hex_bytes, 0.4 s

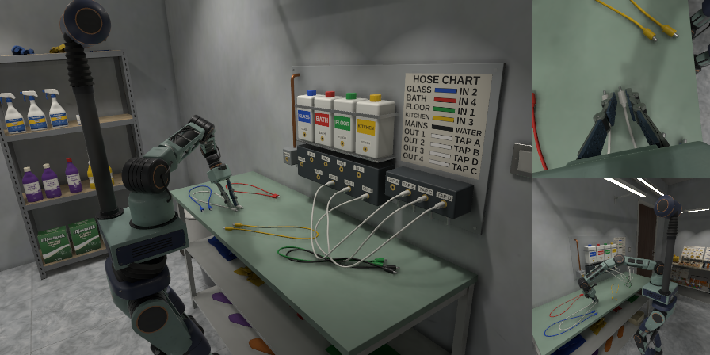R -203 659 1617, 36 87 -34, -68 -1 -74, 23. Base. Camera 700, -2 32 95, 100 6 0

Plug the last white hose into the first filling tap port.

7C0800876800800800D5D800800800
